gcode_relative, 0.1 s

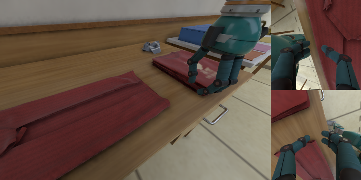R 392 -177 894, -1 1 -100, -97 -23 0, 30, tips 0 -24 145, 12 23 147, -12 23 147. L 199 244 892, -42 -9 -91, 88 19 -42, 30, tips 0 24 145, 12 -23 147, -12 -23 147. Base. Head 0 42. Camera 192 0 1050, 74 0 -67, 0 -100 0

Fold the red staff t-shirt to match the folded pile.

T1 G91 G1 X0.0 Y0.0 Z0.0 A0.0 B0.0 C0.0 S30.6
T2 G91 G1 X0.0 Y0.0 Z0.0 A0.0 B0.0 C0.0 S30.0
M100 (base) -2.6 -0.8 -1.5
